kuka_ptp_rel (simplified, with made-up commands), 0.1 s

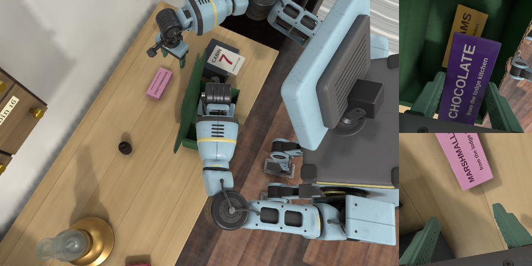R joints 130 31 -99 64 -81 90 -30, 646 -257 102, 1 1 -100, 89 -46 1, 71. L joints 131 9 -88 93 101 -93 -8, 459 -25 133, -1 1 -100, -100 4 1, 52. Torso joints 366. Base. Camera 461 319 1104, 4 -29 -96, -99 -15 0

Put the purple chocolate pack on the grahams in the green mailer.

L: PTP_REL {A1 -0.38, A2 -1.76, A3 0.11, A4 -1.63, A5 -0.64, A6 0.39, A7 -1.08}
L: GRIP(48.9)
